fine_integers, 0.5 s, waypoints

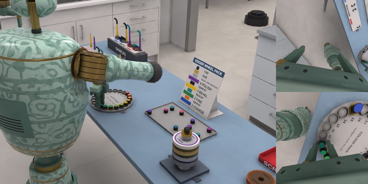R 345 -77 33, 0 0 -100, 100 4 0, 32. L 394 483 336, 0 0 -100, 23 -97 0, 110. Base. Camera -941 -879 911, 80 37 -47, 42 -91 0
34468,-7741,3271,-21760,-22605,47,3236,39407,48320,33628,31202,3641,-21,11000,0,0,0

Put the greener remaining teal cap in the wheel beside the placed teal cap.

34419,-8030,5378,-21761,-22604,45,3236,39425,48314,33627,31204,3640,-14,11000,1,12,3
